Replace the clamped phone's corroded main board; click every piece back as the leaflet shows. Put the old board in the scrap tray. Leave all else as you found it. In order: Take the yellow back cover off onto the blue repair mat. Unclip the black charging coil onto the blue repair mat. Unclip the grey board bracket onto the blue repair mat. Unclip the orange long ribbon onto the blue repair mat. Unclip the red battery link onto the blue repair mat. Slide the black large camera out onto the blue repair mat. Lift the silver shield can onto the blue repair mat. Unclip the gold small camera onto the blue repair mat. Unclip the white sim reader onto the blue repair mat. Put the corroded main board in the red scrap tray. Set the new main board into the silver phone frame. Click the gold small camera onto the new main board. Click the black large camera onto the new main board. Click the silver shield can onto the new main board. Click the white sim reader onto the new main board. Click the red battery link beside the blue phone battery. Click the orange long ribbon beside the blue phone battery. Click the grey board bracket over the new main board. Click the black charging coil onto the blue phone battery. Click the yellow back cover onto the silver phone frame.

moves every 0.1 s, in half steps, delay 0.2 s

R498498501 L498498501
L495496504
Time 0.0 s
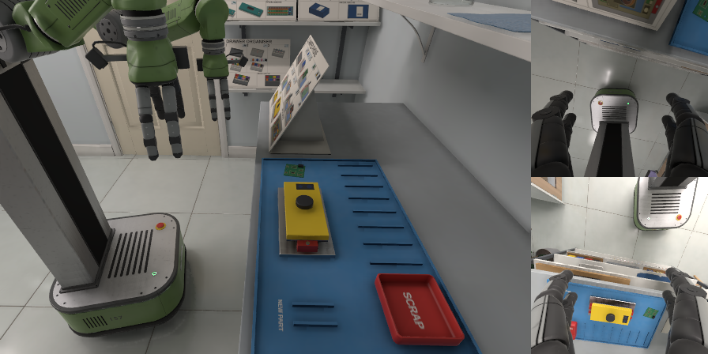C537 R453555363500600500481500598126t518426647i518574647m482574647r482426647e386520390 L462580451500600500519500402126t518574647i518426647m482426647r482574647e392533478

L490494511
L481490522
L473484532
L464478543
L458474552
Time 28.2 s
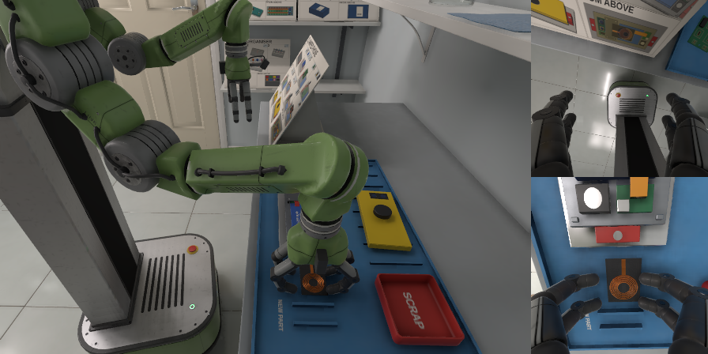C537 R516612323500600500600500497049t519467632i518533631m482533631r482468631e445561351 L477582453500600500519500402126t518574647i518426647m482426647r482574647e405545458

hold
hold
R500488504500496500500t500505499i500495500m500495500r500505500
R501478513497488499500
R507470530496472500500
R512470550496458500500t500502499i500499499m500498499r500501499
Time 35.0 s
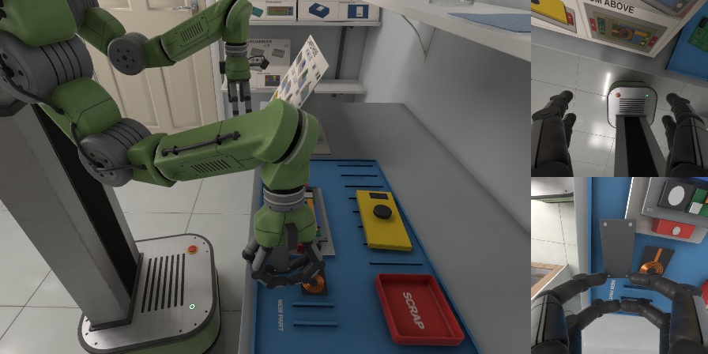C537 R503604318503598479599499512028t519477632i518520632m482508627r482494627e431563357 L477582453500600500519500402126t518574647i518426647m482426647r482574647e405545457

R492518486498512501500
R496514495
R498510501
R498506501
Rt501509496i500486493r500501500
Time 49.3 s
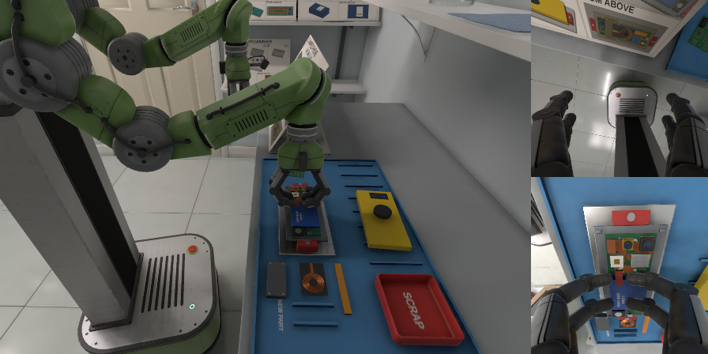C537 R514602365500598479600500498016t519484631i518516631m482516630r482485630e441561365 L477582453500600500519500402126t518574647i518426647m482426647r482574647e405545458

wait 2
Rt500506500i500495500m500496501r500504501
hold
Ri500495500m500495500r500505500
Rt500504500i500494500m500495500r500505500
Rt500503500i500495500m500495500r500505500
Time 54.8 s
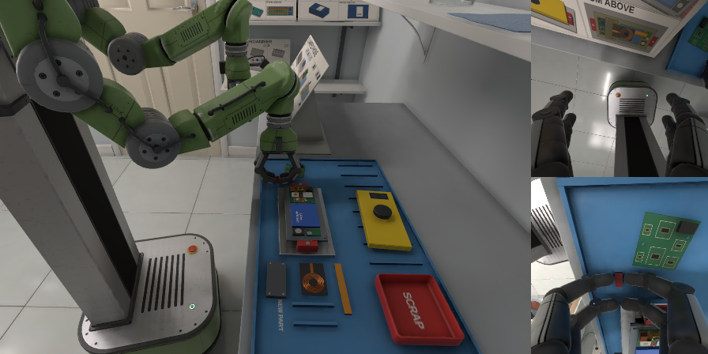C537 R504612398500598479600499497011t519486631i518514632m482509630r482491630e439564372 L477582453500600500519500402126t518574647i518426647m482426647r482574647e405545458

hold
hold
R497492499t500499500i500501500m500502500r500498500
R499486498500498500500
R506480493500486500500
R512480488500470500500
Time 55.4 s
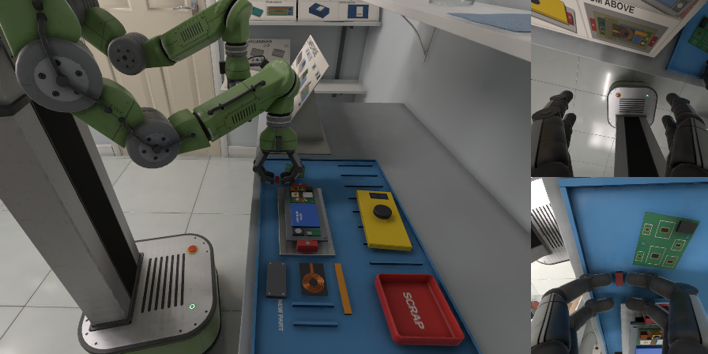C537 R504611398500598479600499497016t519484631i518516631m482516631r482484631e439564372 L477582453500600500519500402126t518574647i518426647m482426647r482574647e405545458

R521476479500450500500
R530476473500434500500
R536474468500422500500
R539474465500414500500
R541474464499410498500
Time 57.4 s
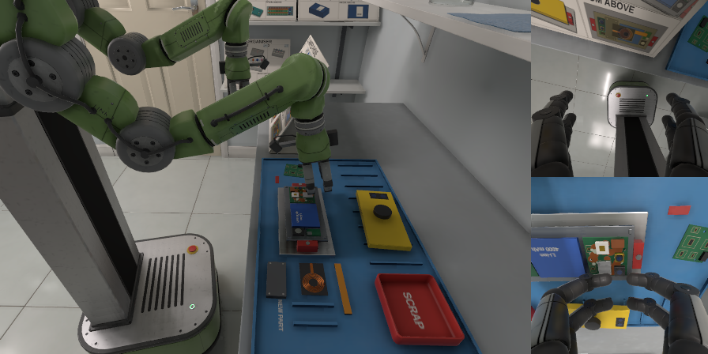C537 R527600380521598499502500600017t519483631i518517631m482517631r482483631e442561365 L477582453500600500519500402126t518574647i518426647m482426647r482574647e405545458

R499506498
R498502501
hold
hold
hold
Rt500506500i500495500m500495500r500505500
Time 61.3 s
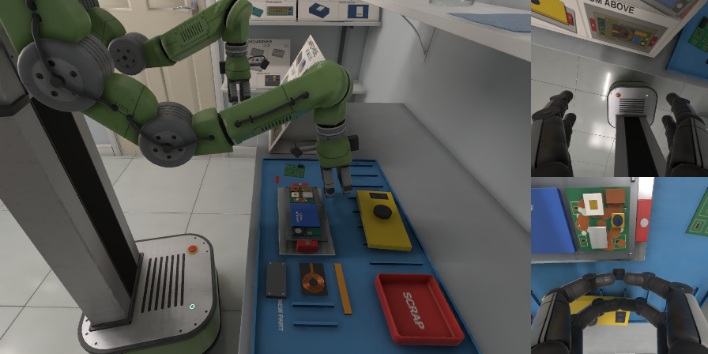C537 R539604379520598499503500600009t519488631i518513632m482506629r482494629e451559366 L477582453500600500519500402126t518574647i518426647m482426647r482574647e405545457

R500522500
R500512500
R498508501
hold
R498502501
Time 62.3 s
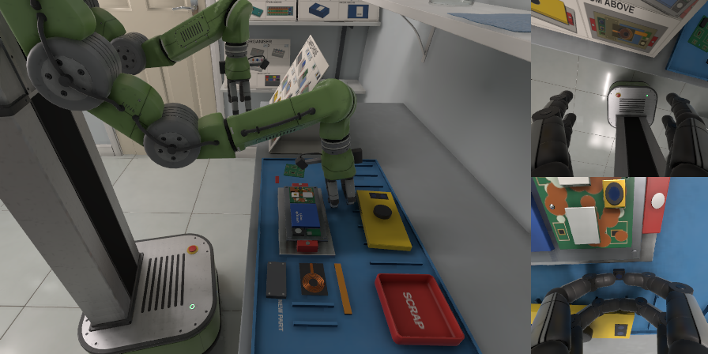C537 R542611379521598499504500600009t519488631i518513632m482506629r482494629e453560366 L477582453500600500519500402126t518574647i518426647m482426647r482574647e405545458

Rt500499500i500501500m500501500r500499500
Rt500498500
Rt500497500i500503500m500502500r500498500
Rt500496500i500505500m500506500r500494500
Rt500496500m500509501r500491501
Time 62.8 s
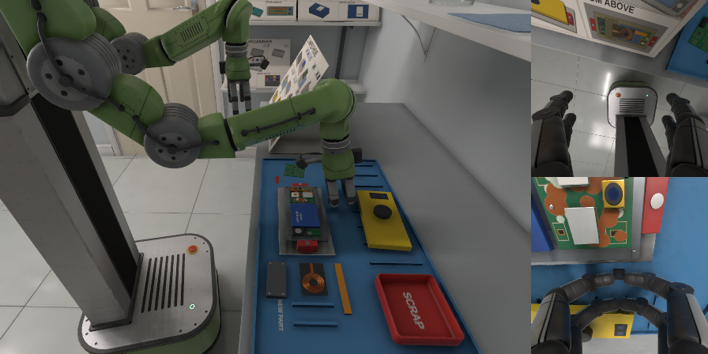C537 R542611379521598499504500600011t519486631i518513631m482507630r482493630e453560367 L477582453500600500519500402126t518574647i518426647m482426647r482574647e405545458

Rt500498500i500502499
Rm500506501
hold
hold
hold
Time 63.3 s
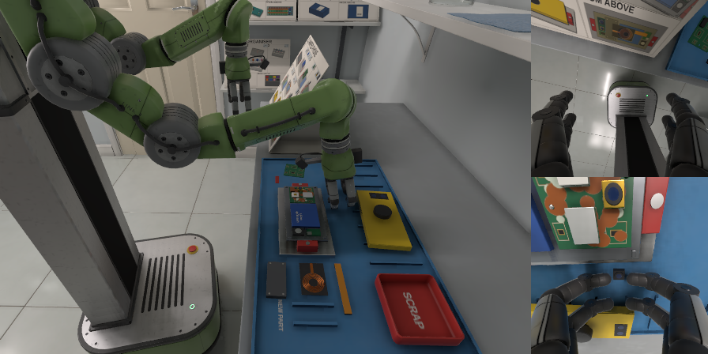C537 R542611379521598499504500600018t519483631i518517631m482516631r482484631e453560367 L477582453500600500519500402126t518574647i518426647m482426647r482574647e405545458

R498492501
R497484499
R488476497
R477470493
R459464488500498500500
R446462483
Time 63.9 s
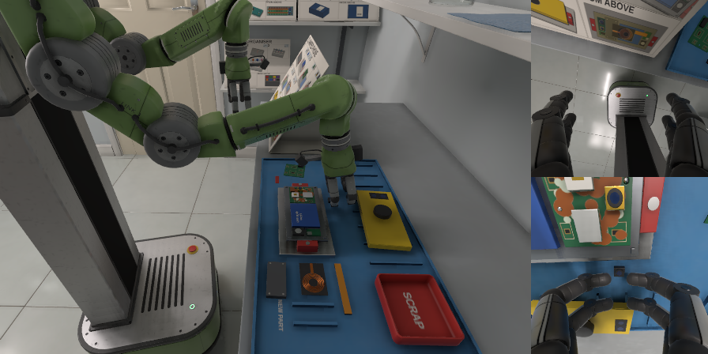C537 R541609379521598499504500600018t519483631i518517631m482517631r482484631e453560366 L477582453500600500519500402126t518574647i518426647m482426647r482574647e405545458

R442466483
R447472485
R462484489
R475492494
R488498497
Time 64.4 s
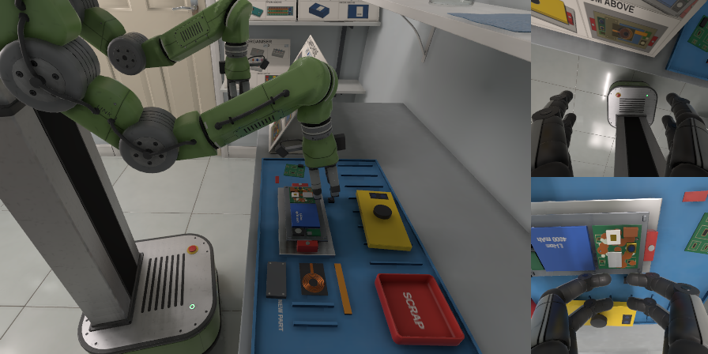C537 R529600375522598499503500600018t519483631i518517631m482517631r482483631e443561364 L477582453500600500519500402126t518574647i518426647m482426647r482574647e405545458

hold
hold
hold
R498506501t500499500i500501500m500501500r500498500
R496514502
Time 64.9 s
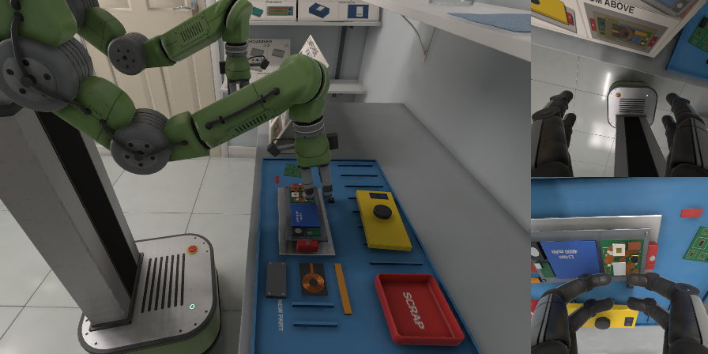C537 R526599374521598499503500600018t519483631i518517631m482517631r482483631e440562364 L477582453500600500519500402126t518574647i518426647m482426647r482574647e405545458

R496518502
R498514501i500501500
R500510500
R500506500
hold
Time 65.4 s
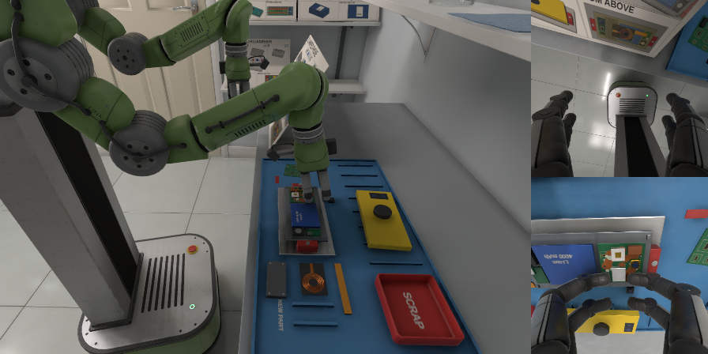C537 R526603375521598499503500600020t519482631i518518631m482518631r482482631e439562364 L477582453500600500519500402126t518574647i518426647m482426647r482574647e405545458

R497500499
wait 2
Rt500503500i500497500m500497500r500503500
Rt500505500i500495500m500495500r500505500
Ri500495500m500495500r500505500
Rt499504500i500495500m500494500r500505500
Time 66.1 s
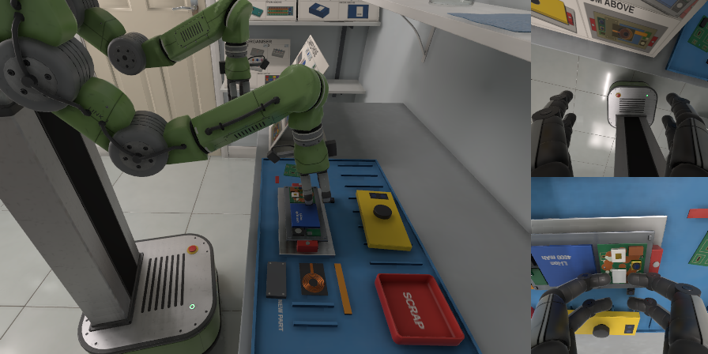C537 R526603375521598499503500600018t519483631i518517631m482517631r482483631e439563364 L477582453500600500519500402126t518574647i518426647m482426647r482574647e405545458

Rt499498500i500495500m500494500r500505500
Ri500500499m500494500r500505500
Ri500500499m500494499r500505500
Rm500495500r500505500
Rm500496500r500505500
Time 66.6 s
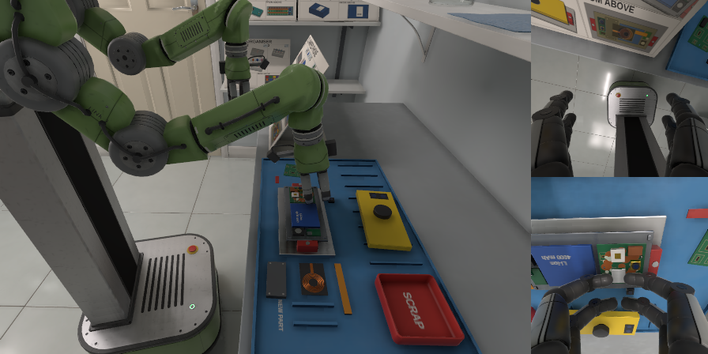C537 R526603375521598499503500600013t518484631i518514631m482508631r482490631e439563364 L477582453500600500519500402126t518574647i518426647m482426647r482574647e405545458

Rt500505498i500493497m500495497r500505497
Rt500510495i500487493m500489492r500511492
Rt500512494i500482490m500485488r500515488
Rr500514490
Rt501512494i500482490m500484490r500515490
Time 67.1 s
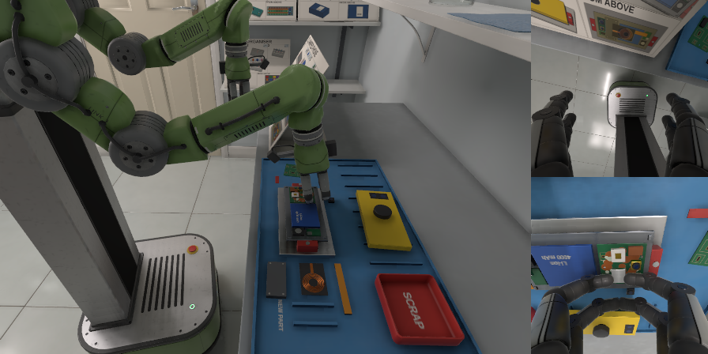C537 R526603375521598499503500600012t518486630i518514631m482505630r482494630e439563364 L477582453500600500519500402126t518574647i518426647m482426647r482574647e405545458

Rt501512493
R498500501i500481489
hold
hold
R498498501
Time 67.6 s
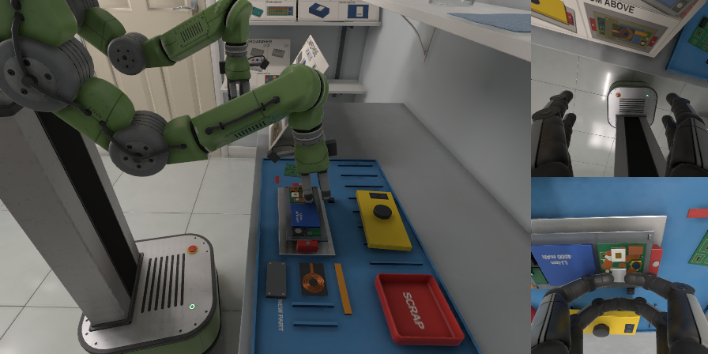C537 R526603375521598499503500600012t519486631i518514632m482505630r482493630e439563364 L477582453500600500519500402126t518574647i518426647m482426647r482574647e405545457

R498494501
R498490501
R498486501
R501478506
R504476518
R512484541
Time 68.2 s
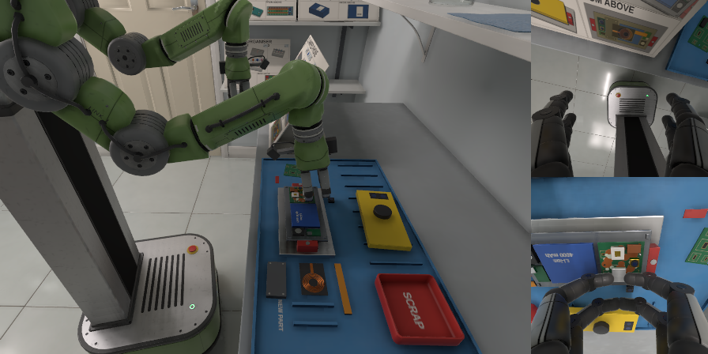C537 R526601375521598499503500600012t519486631i518514632m482505630r482493630e440562364 L477582453500600500519500402126t518574647i518426647m482426647r482574647e405545457

R518500564
R525518583
R527532593
R523538584
R518536569
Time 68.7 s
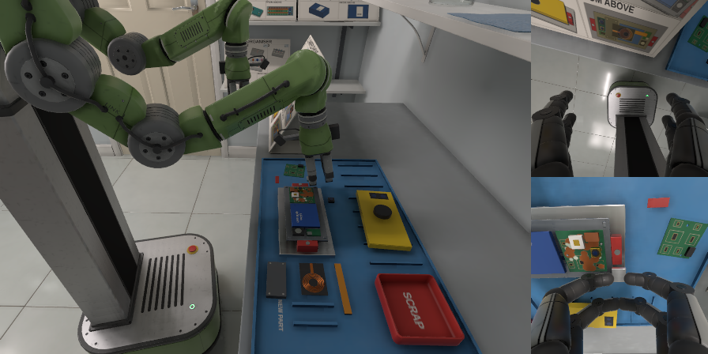C537 R530601389521598499503501600012t519486631i518514632m482505630r482493630e445561368 L477582453500600500519500402126t518574647i518426647m482426647r482574647e405545457

R512532545
R506526528
R500520511
R499512503
R499508498i501481488
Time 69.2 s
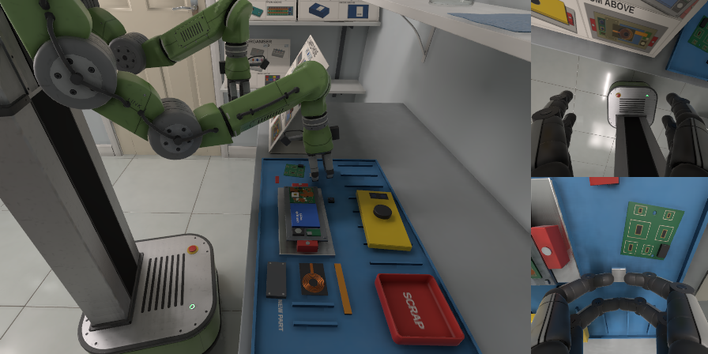C537 R534609403520598498503501600012t519486631i518514632m482505630r482493630e451560374 L477582453500600500519500402126t518574647i518426647m482426647r482574647e404545458

R499504498
Ri501481488
Ri501481488
Ri501481488
Ri501481488
Rt500509494i501485491m500488492r500512492
R498500501t500503499i500495498m500496498r500504498
Rt500499500i500501500m500501500r500499500
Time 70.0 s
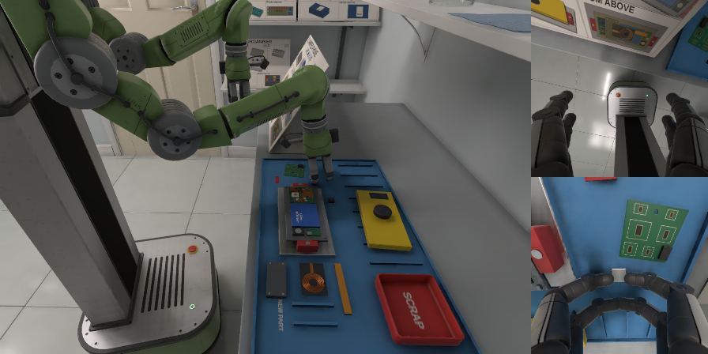C537 R534611403521598499503500600012t519486631i518514632m482505630r482493630e451561374 L477582453500600500519500402126t518574647i518426647m482426647r482574647e405545458

Rt500498500
Rt500498500i500503500m500502500r500498500
Rt500496500i500505500m500506500r500494500
Rt500495500i500506500m500512500r500490500
Rt500498499i500503499
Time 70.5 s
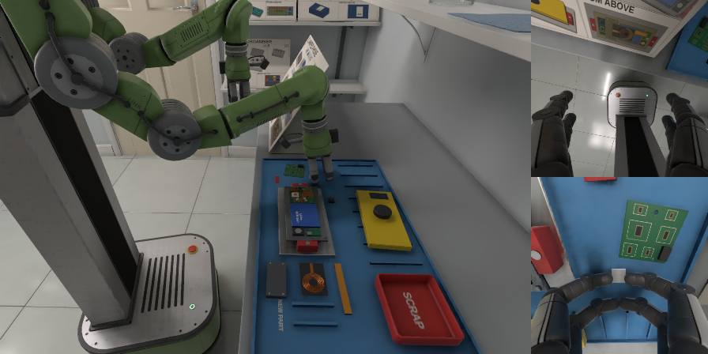C537 R534612403521598499503500600014t519484631i518515632m482506631r482492631e451561374 L477582453500600500519500402126t518574647i518426647m482426647r482574647e405545458

hold
Ri500499499
hold
hold
hold
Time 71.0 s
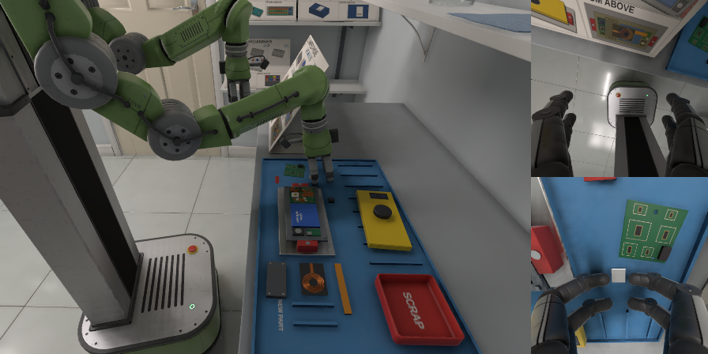C537 R534611403521598499503500600021t519481630i518518631m482518631r482482631e451561374 L477582453500600500519500402126t518574647i518426647m482426647r482574647e405545458

hold
R497492499
R497486497
R493478490
R487472477
R480466461
R471466445
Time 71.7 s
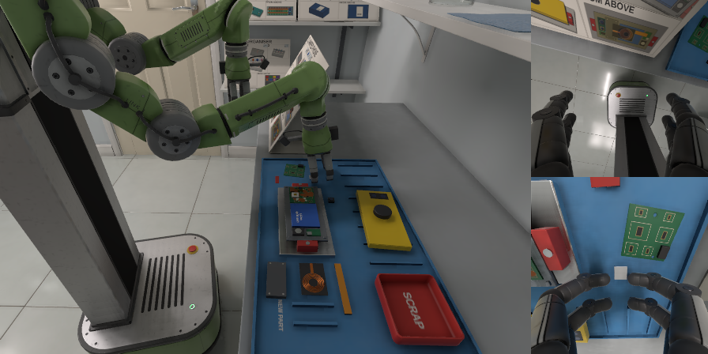C537 R533608402521598499503500600021t519481630i518518631m482518631r482482631e450560373 L477582453500600500519500402126t518574647i518426647m482426647r482574647e405545458

R463466433
R460466430
R465474437
R472482447
R481492463
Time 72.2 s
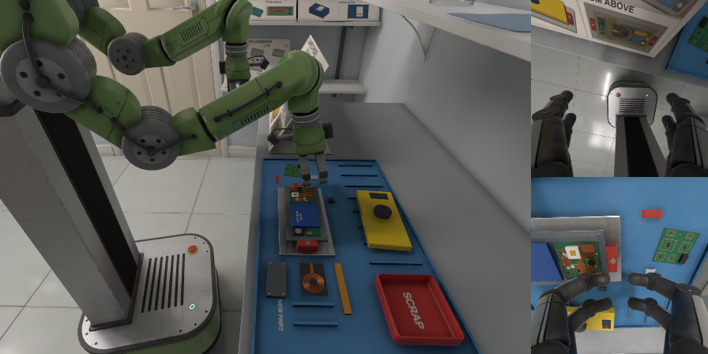C537 R525600387521598500503500600021t519481630i518518631m482518631r482482631e442562367 L477582453500600500519500402126t518574647i518426647m482426647r482574647e405545458

R487500477
R493502490
hold
hold
hold
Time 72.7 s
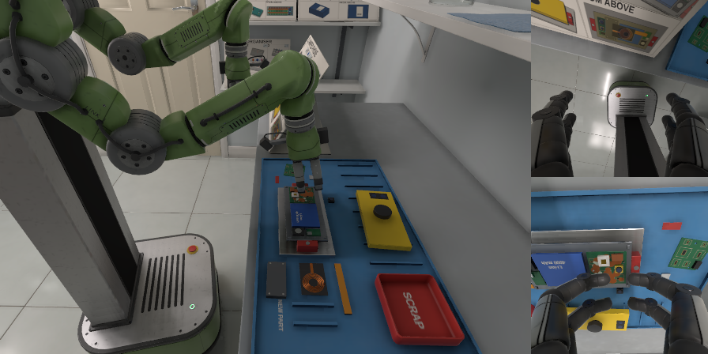C537 R522599380521598499503500600021t519481630i518518631m482518631r482482631e437562364 L477582453500600500519500402126t518574647i518426647m482426647r482574647e405545458

R497506499t499501500i500498499m500498499r500502499
R497514499t499504499i500493497m500493497r500507497
R500516500t500501500i500498499m500498499r500502499
R500512500t500505498i500493497m500493497r500507497
R498510501t500500501i500502502m500502502r500498502
R497508499t500501500i500497500m500497500r500503500
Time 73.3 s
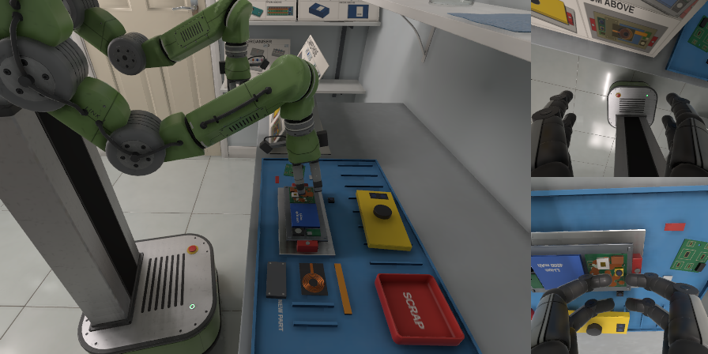C537 R522601380521598499503500600014t518484630i518514629m482514629r482486629e437563364 L477582453500600500519500402126t518574647i518426647m482426647r482574647e405545458

Rt500498501i500503502m500503502r500496502
Rt500499501
Ri500503501m500503501r500497501
hold
Rt500504500i500498500m500498500r500502500
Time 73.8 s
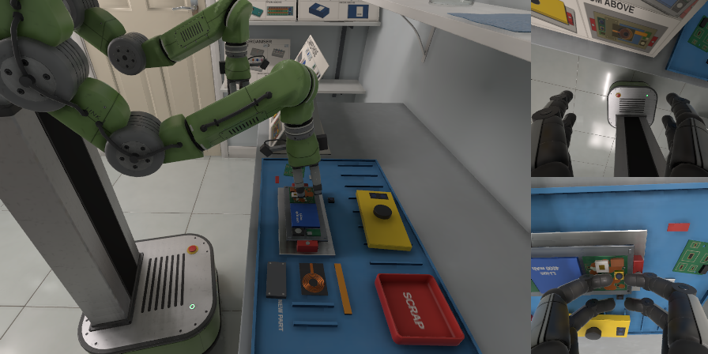C537 R522603380521598499503500600014t518484630i518514630m482514630r482485630e437563364 L477582453500600500519500402126t518574647i518426647m482426647r482574647e405545458

Rt500506500i500495500m500495500r500505500
hold
Rt500504500i500495500m500495500r500505500
Rt500499500i500495500m500495500r500505500
R498500501i500501500m500495500r500505500
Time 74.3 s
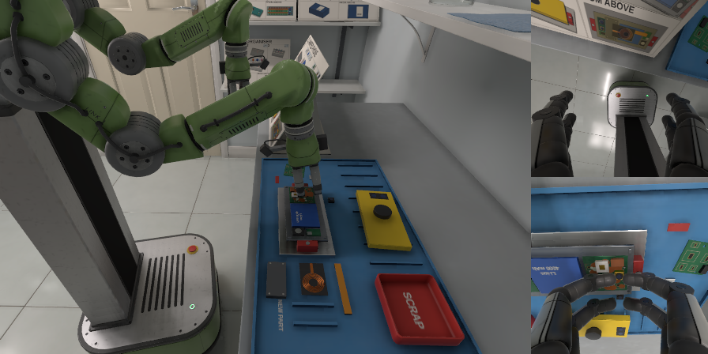C537 R522603380521598499503500600007t518489631i518512630m482511630r482488630e437563364 L477582453500600500519500402126t518574647i518426647m482426647r482574647e405545458

Rm500495500r500505500
Rt500501499i500498499m500499500r500501500
Rt500505497i500492496m500494496r500505496
Rt500509495i500485492m500489492r500511492
Rt500501499i500498499m500498499r500502499
Rt500506497i500492496m500493497r500507497
Rt500509494i500486492m500488493r500513493
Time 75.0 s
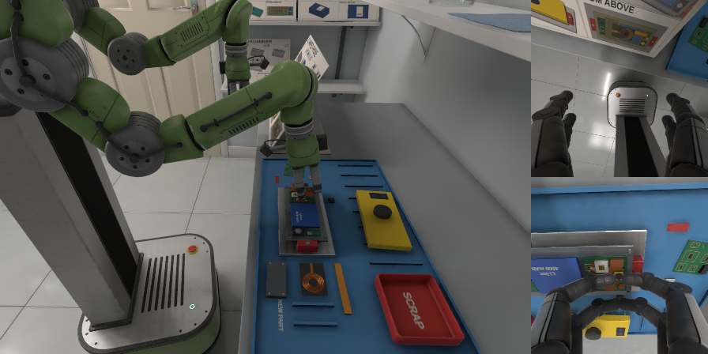C537 R522603380521598499503500600006t518489630i518511631m482506630r482493630e437563364 L477582453500600500519500402126t518574647i518426647m482426647r482574647e405545458

Rt500511493i500484489m500485490r500515490
Rr500515490
Rt500512493i500483489m500484490r500516490
hold
R498496501
hold
R500494500
hold
R500494500
R498494501
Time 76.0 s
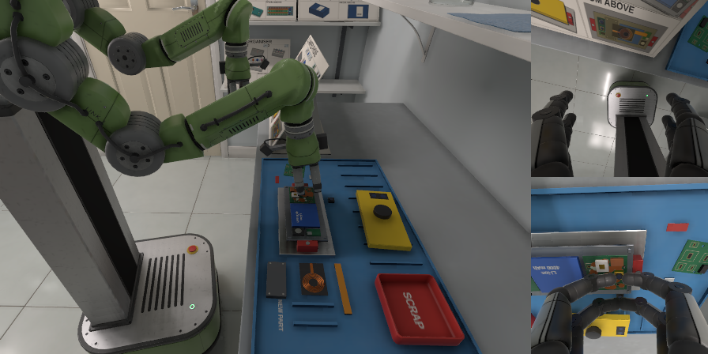C537 R522602380521598499503500600006t518489631i518511631m482506630r482494630e437563364 L477582453500600500519500402126t518574647i518426647m482426647r482574647e405545457

R498492501
R497492499
R499488498
R506486493
R517486488
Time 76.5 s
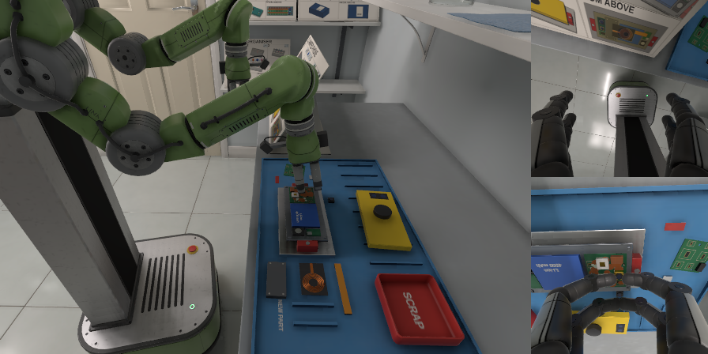C537 R522601380521598499503500600006t518489631i518511631m482506630r482494630e437563364 L477582453500600500519500402126t518574647i518426647m482426647r482574647e405545458

R532492479
R545500469
R558512458
R563524456
R555534462
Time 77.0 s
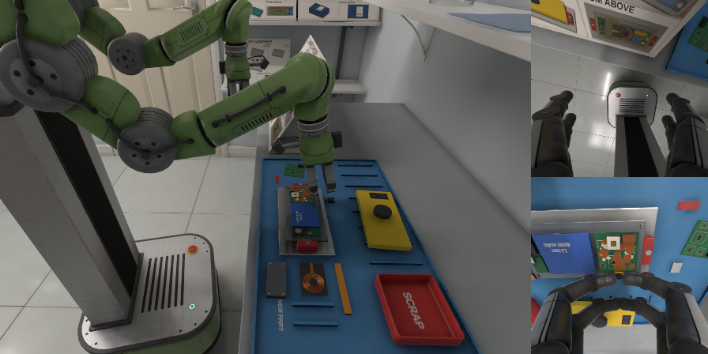C537 R530599375521598499503500600006t518489631i518511631m482506630r482494630e443561364 L477582453500600500519500402126t518574647i518426647m482426647r482574647e405545458

R538538472
R519534485
R507528492
R501520497
R497514499
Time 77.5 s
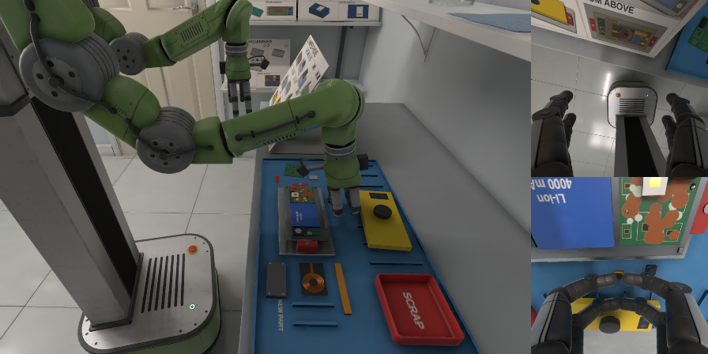C537 R541608368520598499503500600006t518489631i518511631m482506630r482494630e452560363 L477582453500600500519500402126t518574647i518426647m482426647r482574647e404545458

R498508501
hold
R498500501
R498500501
hold
hold
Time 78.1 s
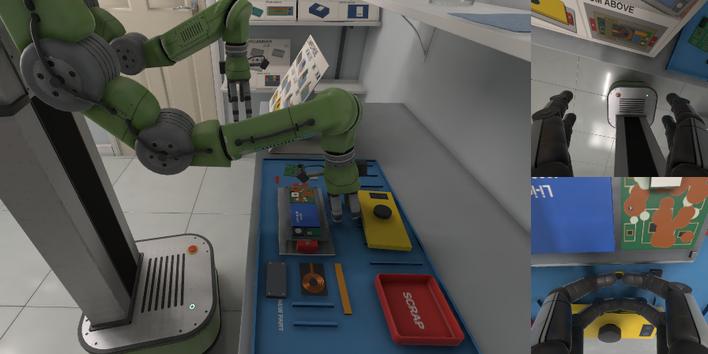C537 R541611367521598499503500600006t518489631i518511631m482506630r482494630e451561363 L477582453500600500519500402126t518574647i518426647m482426647r482574647e405545458

Rt500506496i500491495m500492495r500508495
Rt500500501i500499500m500499500r500501500
Rt500499500i500501500m500501500r500499500
Rt500498500i500502500m500502500r500498500
Rt500497500i500503500m500502500r500498500
Rt500496500i500504500m500504500r500496500
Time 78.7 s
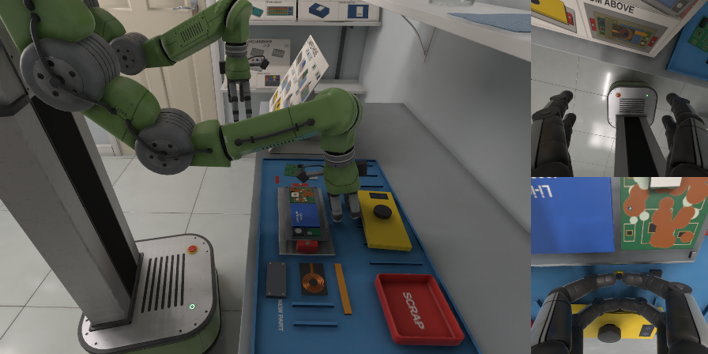C537 R541611367521598499503500600006t518489632i518511631m482506631r482493631e452561363 L477582453500600500519500402126t518574647i518426647m482426647r482574647e405545458

Rt500496500i500505500m500508500r500492500
Ri500503500
Rt500499499
hold
hold
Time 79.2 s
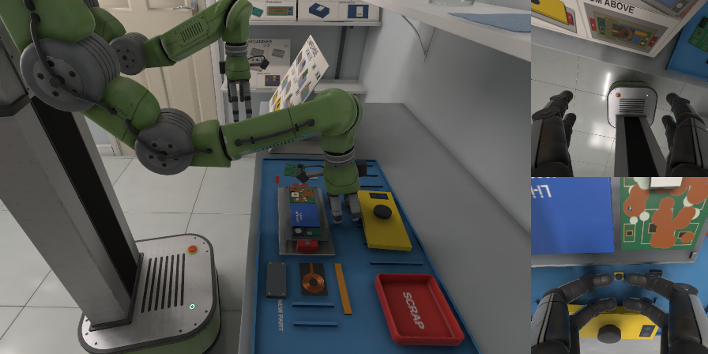C537 R541611367521598499503500600016t518484631i518516631m482513631r482486631e451561363 L477582453500600500519500402126t518574647i518426647m482426647r482574647e405545458

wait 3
R498492501
R497484499500502500500
R492472501500510500500
R484466503500524500500
R471466504500546500500
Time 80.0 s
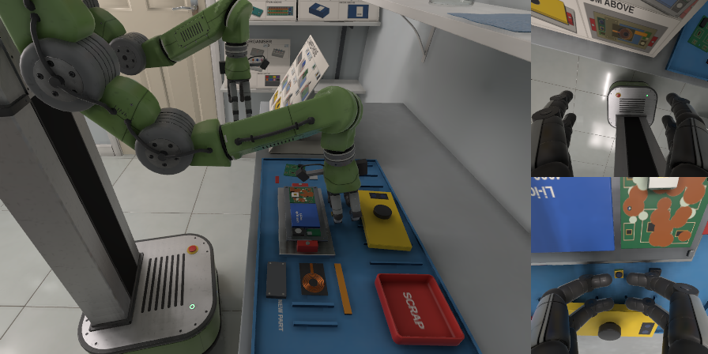C537 R541610367521598499503500600017t518484630i518516631m482515631r482484631e452561363 L477582453500600500519500402126t518574647i518426647m482426647r482574647e405545458

R459468506500564500500
R451472507500578500500
R446476507500588500500
R446482507501592502500
R446486507501592502500
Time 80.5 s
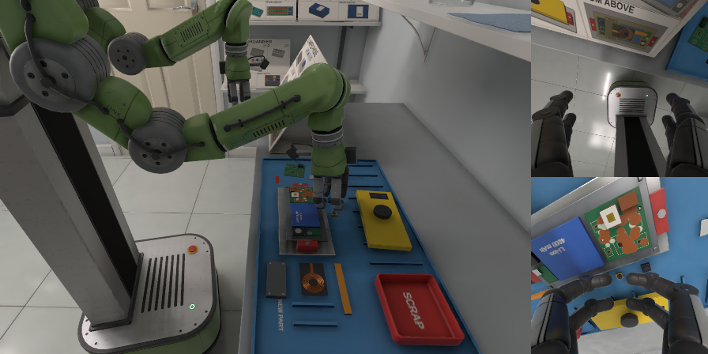C537 R533602368519598490545500589017t518484630i518516631m482516631r482484631e447561364 L477582453500600500519500402126t518574647i518426647m482426647r482574647e405545458

R446490507501592502500
R449492508500588500500
R456496505501574502500
R464498503501558502500
R475502503499542503500
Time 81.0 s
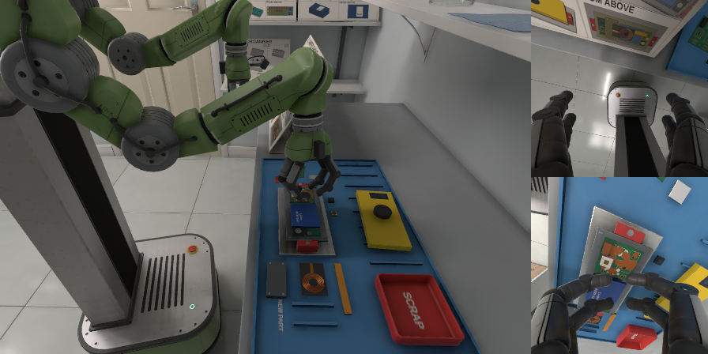C537 R519598370507598480595499530017t518484630i518516631m482516631r482484631e443561366 L477582453500600500519500402126t518574647i518426647m482426647r482574647e405545458

R486504502498526501500
R494504501500512500500
R496502500
hold
Re500484500
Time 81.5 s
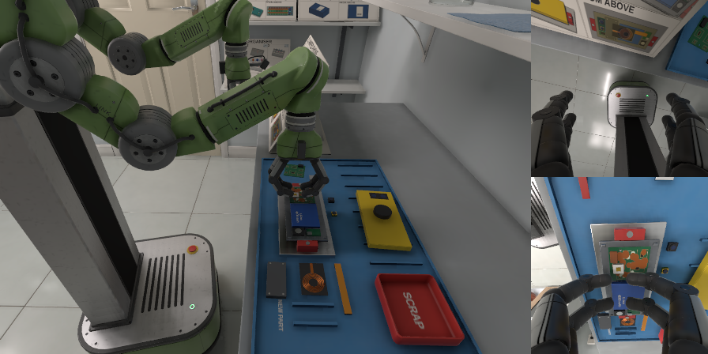C537 R513599370500598479600499497017t518484630i518516631m482516631r482484631e442561366 L477582453500600500519500402126t518574647i518426647m482426647r482574647e405545458

hold
hold
R497498499500500500500
hold
hold
R500508500t500499500i500501499m500502500r500499500
